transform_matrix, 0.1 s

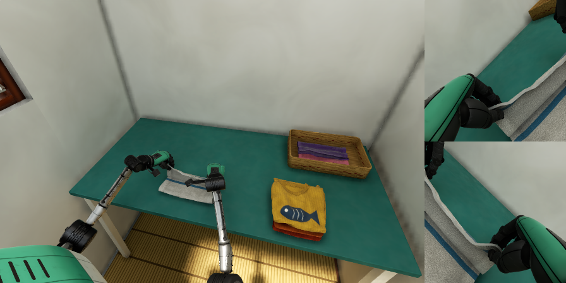R 777 -117 891, 31 10 -95, 90 30 32, 0, tips 16 44 122, 21 58 125, 4 56 124, -12 53 122, -28 55 109. L 789 110 893, 32 -10 -94, -89 30 -33, 0, tips 16 -40 125, 22 -54 126, 4 -54 127, -13 -47 121, -28 -49 109. Base. Camera 146 -350 1651, 74 26 -62, 31 -95 -4
right matrix: -0.315 0.899 0.306 0.777 0.949 0.299 0.099 -0.117 -0.003 0.321 -0.947 0.891; gripper: 0.000; thumb: 0.016 0.044 0.122; index: 0.021 0.058 0.125; middle: 0.004 0.056 0.124; ring: -0.012 0.053 0.122; little: -0.028 0.055 0.109
left matrix: -0.313 -0.895 0.318 0.789 -0.950 0.297 -0.098 0.110 -0.007 -0.333 -0.943 0.893; gripper: 0.000; thumb: 0.016 -0.040 0.125; index: 0.022 -0.054 0.126; middle: 0.004 -0.054 0.127; ring: -0.013 -0.047 0.121; little: -0.028 -0.049 0.109
base: 0.000 0.000 0.000

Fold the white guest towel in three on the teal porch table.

right matrix: -0.314 0.894 0.320 0.790 0.949 0.296 0.105 -0.117 -0.001 0.336 -0.942 0.898; thumb: 0.017 0.060 0.115; index: 0.020 0.046 0.120; middle: 0.004 0.053 0.122
left matrix: -0.312 -0.893 0.325 0.802 -0.950 0.295 -0.102 0.110 -0.005 -0.340 -0.940 0.899; thumb: 0.016 -0.054 0.120; index: 0.021 -0.047 0.123; middle: 0.005 -0.047 0.124; little: -0.028 -0.050 0.109
